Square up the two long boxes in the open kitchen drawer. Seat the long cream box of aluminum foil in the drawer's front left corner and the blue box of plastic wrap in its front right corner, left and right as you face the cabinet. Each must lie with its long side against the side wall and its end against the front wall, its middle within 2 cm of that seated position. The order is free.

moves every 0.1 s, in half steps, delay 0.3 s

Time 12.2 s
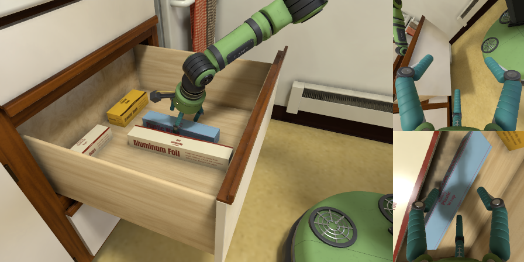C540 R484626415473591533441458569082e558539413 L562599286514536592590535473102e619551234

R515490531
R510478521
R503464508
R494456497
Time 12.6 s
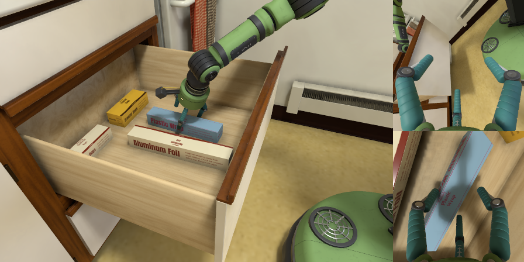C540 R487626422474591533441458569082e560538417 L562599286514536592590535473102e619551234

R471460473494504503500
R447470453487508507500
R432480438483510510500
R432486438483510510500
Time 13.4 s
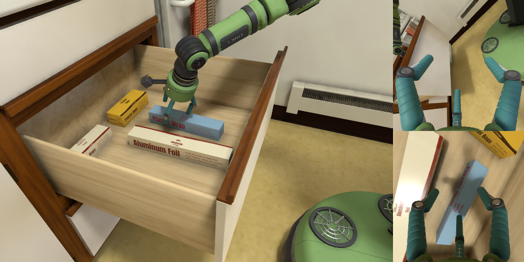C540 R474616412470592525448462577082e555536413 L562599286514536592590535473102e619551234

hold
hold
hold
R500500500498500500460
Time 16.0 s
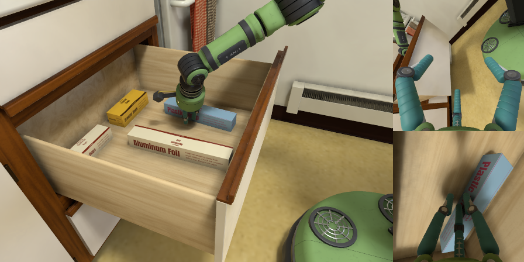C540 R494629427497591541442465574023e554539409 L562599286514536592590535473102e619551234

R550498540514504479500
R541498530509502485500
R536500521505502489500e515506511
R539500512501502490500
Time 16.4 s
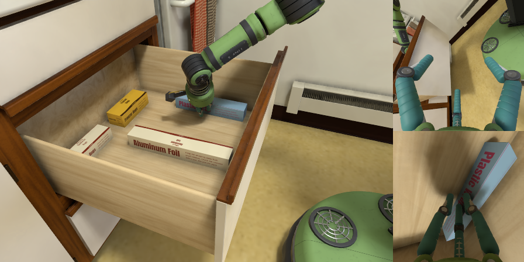C540 R504629435511586549439467572023e554539409 L562599286514536592590535473102e619551234

R544500500499500490500
R554500497499502488500
R560502494501502486500
R562502492501502486500
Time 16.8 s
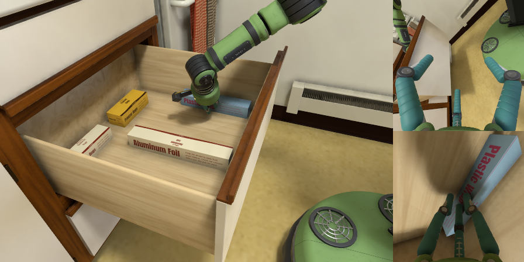C540 R509629436515586549437470572023e557539412 L562599286514536592590535473102e619551234

R562502492501502484500
R564502492499504484500
R564502492499504484500
R564502492501504486500
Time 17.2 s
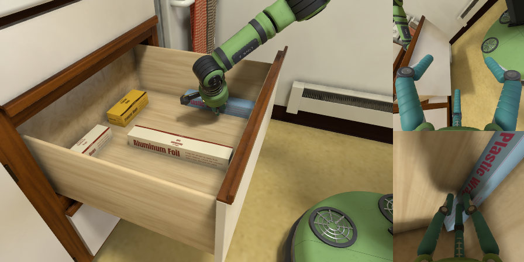C540 R516629433519586548435474572023e561539417 L562599286514536592590535473102e619551235

R564504492501504484500
R563504490501502486500
R563504490499502484500
R564502492499502486500
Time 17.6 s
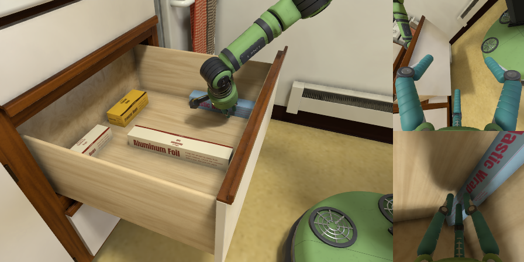C540 R525629429525585546434480572023e564539420 L562599286514536592590535473102e619551235

R560502492499504486500
R554504495501504488500
hold
hold
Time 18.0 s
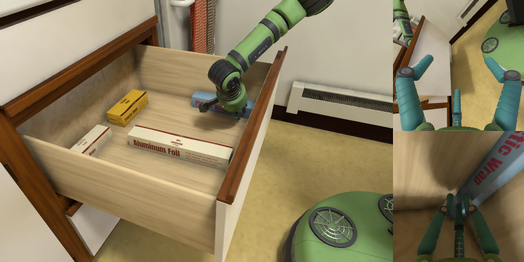C540 R533628426531584545432486572023e567538422 L562599286514536592590535473102e619551235

hold
hold
hold
R479498492495490516500
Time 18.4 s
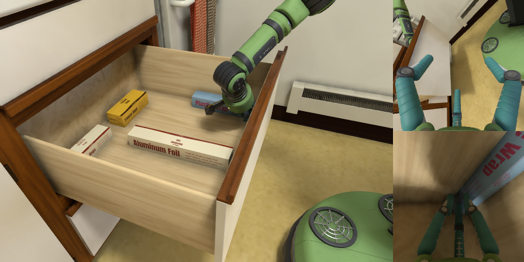C540 R536629425533583545432488573023e568538422 L562599286514536592590535473102e619551235

R441492475491476535500
R392488466485456552500
R360486459483442556500
R348488466485430554500e499484512
R349490470484422550500e499488510
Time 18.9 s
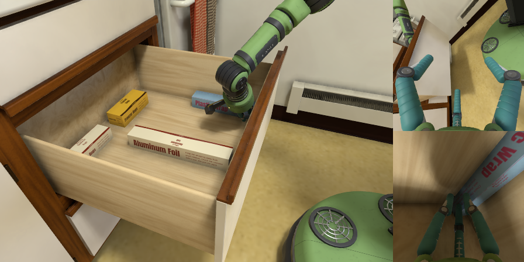C540 R531628423520587545428482567023e568536425 L562599286514536592590535473102e619551234

R363494472484418542500
R377494473483414538500
R399496469483412534500
R419496467481412530500
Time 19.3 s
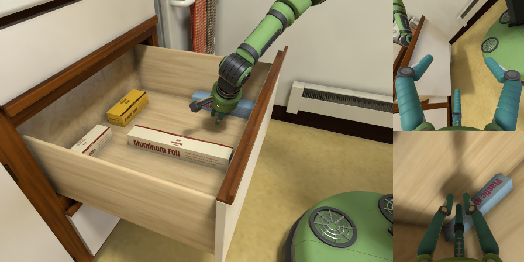C540 R506626418477590536416463539023e568533427 L562599286514536592590535473102e619551234

R445498465480420526500
R463496469482432522500
R480498476487450515500
R487496485491466511500
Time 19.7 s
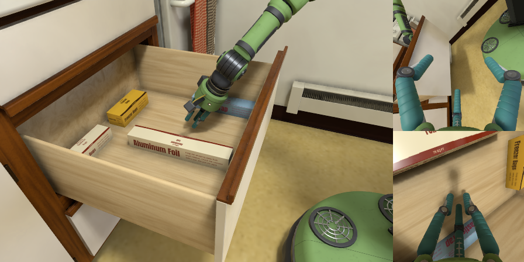C540 R490626413449586508414449500023e567530429 L562599286514536592590535473102e619551234

hold
hold
hold
R502500500500498500500
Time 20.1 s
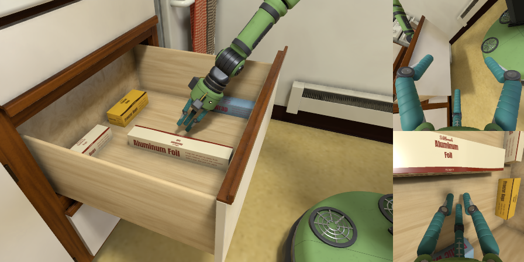C540 R486626409443581485422441480023e564527429 L562599286514536592590535473102e619551234

hold
R500500500
hold
hold
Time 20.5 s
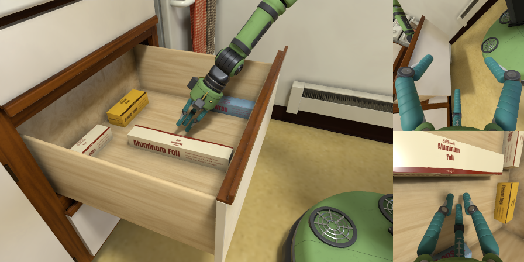C540 R486626409443581484422441479023e563527429 L562599286514536592590535473102e619551234

hold
R492512479496500500500
R484522455494498501500
R482522435492496501500
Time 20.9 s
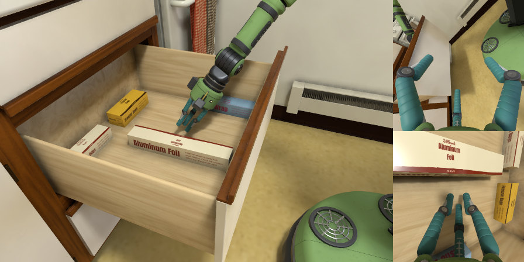C540 R486626409443580484422441479023e563527429 L562599286514536592590535473102e619551234

R481514429492496499500
R484506417490498497500
R483502399487498493500
R481500379485498493500
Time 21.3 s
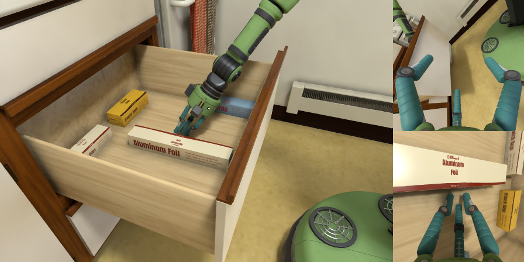C540 R484629401443580480423440480023e560530424 L562599286514536592590535473102e619551234

R478498371485498491500
R480498365485496491500
R478498365485496491500e456510434
R480498369485496491500e455510430
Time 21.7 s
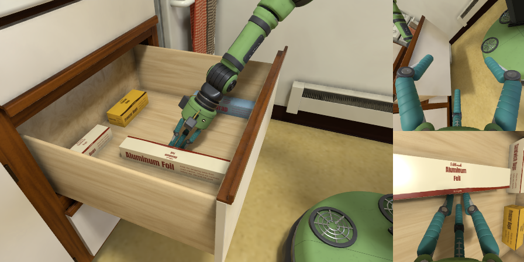C540 R480629383446580474421441484023e555533418 L562599286514536592590535473102e619551234

R479498377485498493500e459508429
R482498395487498495500
R486498417491498495500
R492498440494500497500
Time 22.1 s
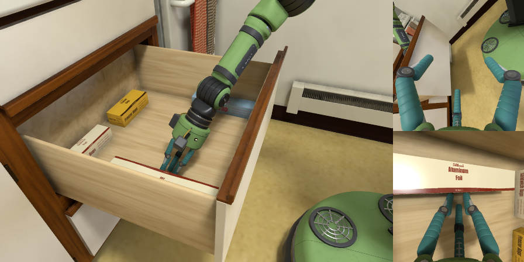C540 R476629359451580465418444488023e548535406 L562599286514536592590535473102e619551234

R500498456496500496500
R513500465495500494500
R525500468495498492500
R539500466493498493500
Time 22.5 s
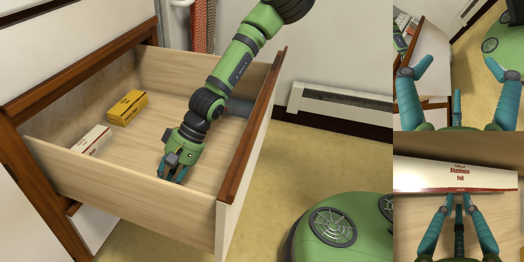C540 R475628349453579462417445489023e545536399 L562599286514536592590535473102e619551234

R549500463491498493500
R553498461491496491500
R551496465493496491500
R545494488
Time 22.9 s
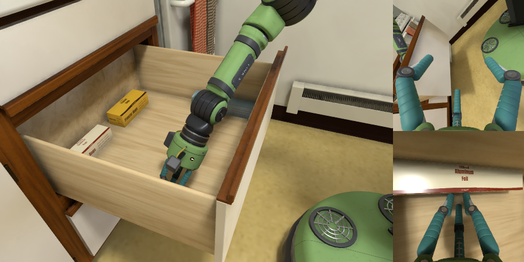C540 R480629346456581461414449491023e546536401 L562599286514536592590535473102e619551234

R539488514494494497500
R523468552
R506450584
R500454568
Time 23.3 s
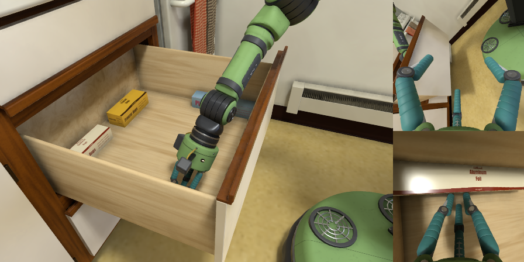C540 R486628344459581459413451492023e549537405 L562599286514536592590535473102e619551234

hold
hold
hold
R498500502
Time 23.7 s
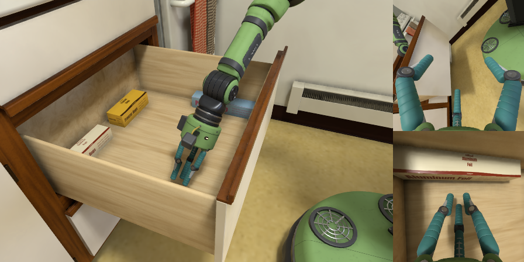C540 R487621355459581457413451491023e550529415 L562599286514536592590535473102e619551234

hold
hold
hold
R491472513504502504540
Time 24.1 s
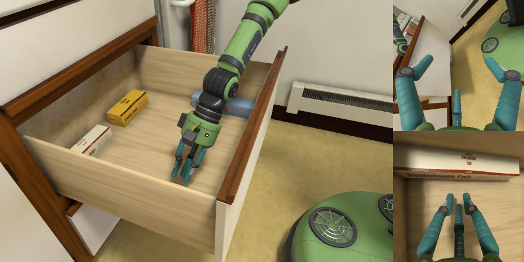C540 R487621356459581457413451491023e550529415 L562599286514536592590535473102e619551234

R480440528509502509540
R470404545513502515540
R467384553514502517540
R461372558516504519539
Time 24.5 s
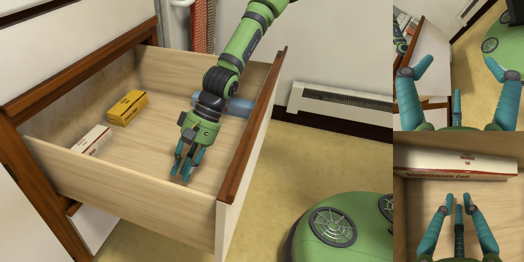C540 R485615358457581460414449490052e550527417 L562599286514536592590535473102e619551234

R461370558516504517500
R463376554516502517500
R466390549513502515500
R473414539511502513500
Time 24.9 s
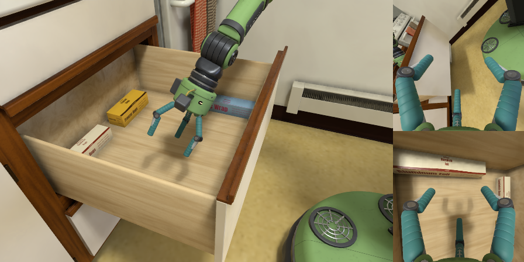C540 R480597367449579467419443488102e553517427 L562599286514536592590535473102e619551234

R480438528507502509500
R490464517505502508500
R495484509502500504500
hold
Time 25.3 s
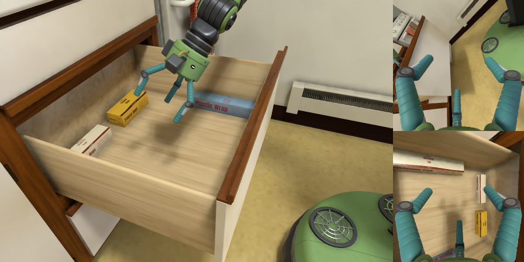C540 R475581374443577473423438484102e555509432 L562599286514536592590535473102e619551234

R500500500
hold
hold
hold
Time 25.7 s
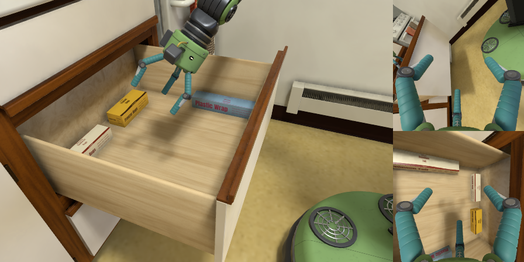C540 R474579375441577474424437484102e556508433 L562599286514536592590535473102e619551234

hold
hold
hold
hold
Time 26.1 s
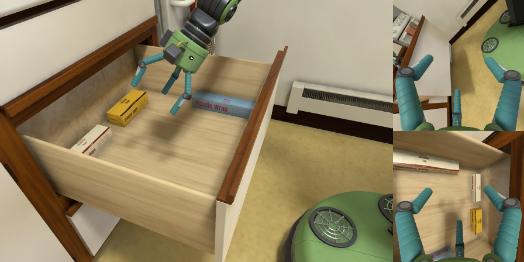C540 R474579375441577474424437484102e556508433 L562599286514536592590535473102e619551234

hold
hold
hold
hold
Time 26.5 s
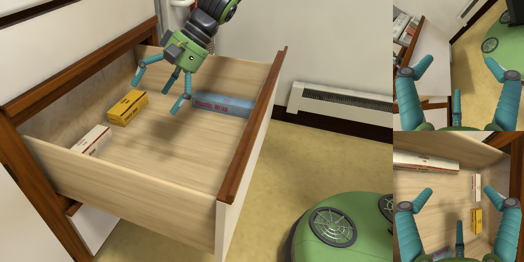C540 R474579375441577474424437484102e556508433 L562599286514536592590535473102e619551234

done
